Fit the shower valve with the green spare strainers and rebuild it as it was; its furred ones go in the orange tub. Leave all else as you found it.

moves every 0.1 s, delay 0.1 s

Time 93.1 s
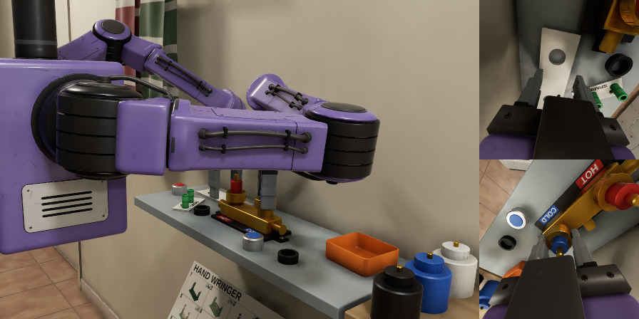C511 R515570476500600500474500596042e531524395 L493580527500600500421500438055e419488544

hold
hold
hold
hold
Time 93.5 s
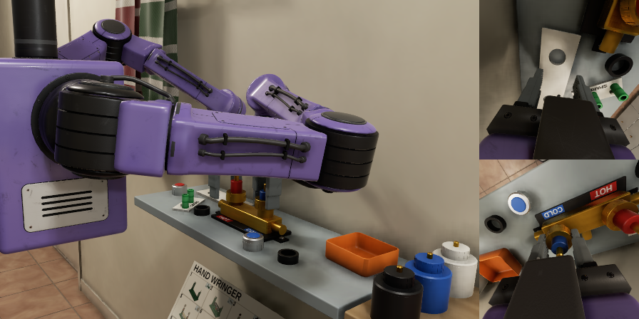C511 R515570476500600500456500590042e531525395 L493581527500600500421500438055e419488544

R499502500
R499503500
R499503500
R499501500500500500513
hold
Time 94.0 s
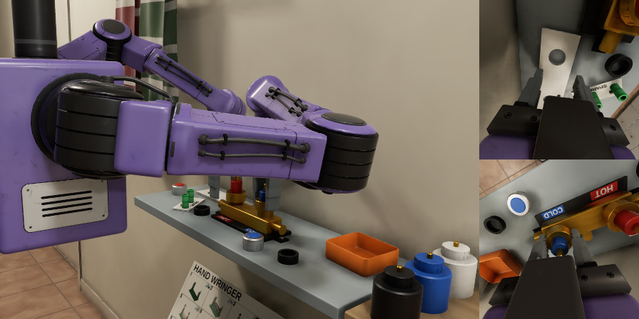C511 R515571476500600500457500590055e531526395 L493580527500600500421500438055e419488544

hold
hold
R500498499
R500490500e500498501
R500483500
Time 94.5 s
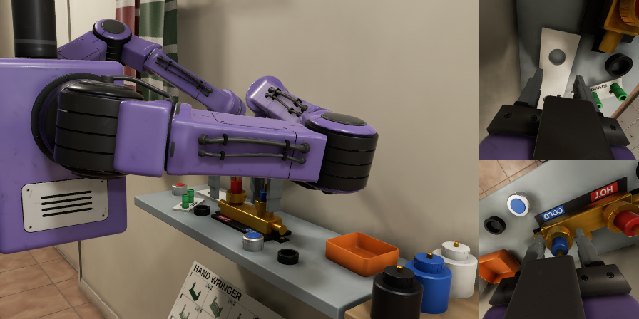C511 R515570476500600500457500590055e531526395 L493580527500600500421500438055e419488544

R500484500
hold
hold
hold
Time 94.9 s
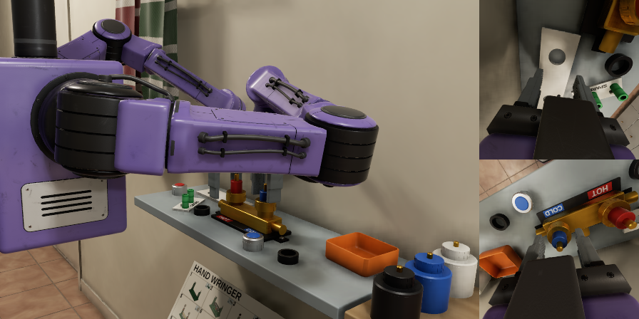C511 R515566476500600500457500590055e531524395 L492581527500600500421500438055e419488544

R500500500500500501460
R500500500500500501460
R500500500500500500466
hold
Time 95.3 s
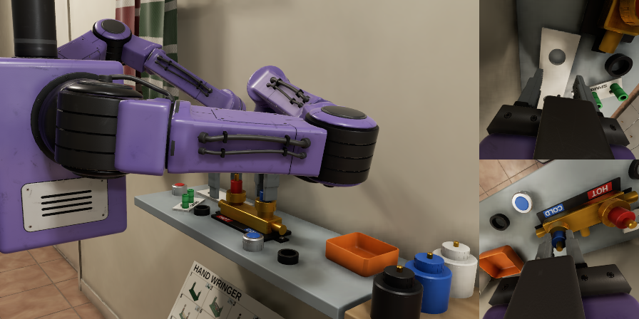C511 R515566476500600500457500590024e531524395 L492580527500600500421500438055e419488544

R500499500
R500496500
R500493500
R500491500
R500491500
R500493500
